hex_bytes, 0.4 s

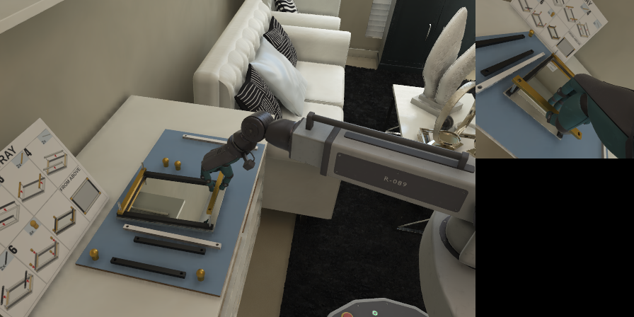R -42 743 800, 4 100 3, -99 4 10, 11, tips 15 35 122, 24 61 123, 6 60 123, -8 30 69, -17 31 61. Base. Camera 839, 1 63 78, 100 -2 0

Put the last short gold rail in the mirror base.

81180C8348337F27E1FFF800800800800800800800800800800800800800800800800800800
